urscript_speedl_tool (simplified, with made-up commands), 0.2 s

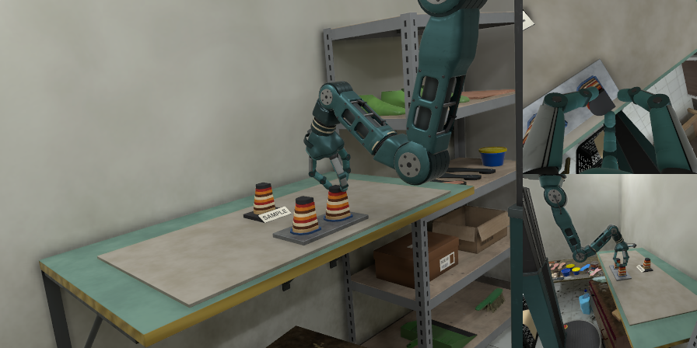R 171 298 1281, 28 93 23, 91 -19 -36, 37, tips 0 -29 153, 19 11 151, -26 15 153. Base. Camera 409, -2 20 98, 99 11 0

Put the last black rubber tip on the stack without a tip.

speedl(in_tool([0.002, 0.002, -0.009, 0.00, 0.00, 0.00]), a=5)
rq_move(185)
set_thumb([0.000, -0.009, 0.001])
set_index([0.010, 0.006, 0.000])
set_middle([-0.008, 0.007, 0.002])
set_base([0.000, 0.000, 0.00])
